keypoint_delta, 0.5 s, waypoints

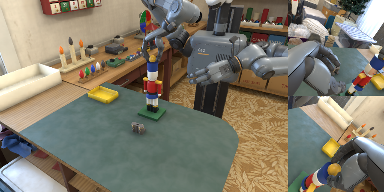R 34 313 843, 0 100 0, -90 1 44, 27, tips 17 25 123, 26 69 125, 6 68 124, -13 42 57. L 197 358 754, -66 53 54, 64 1 77, 36, tips 17 -20 123, 26 -73 125, 6 -73 124, -13 -41 66. Camera 604, -1 51 86, 100 1 0

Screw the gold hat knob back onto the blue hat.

R501500501501499552500500449t500499500i500503500m500503500r500499505 L500500501496500496502500502t500501500i500501500m500500500r500500499
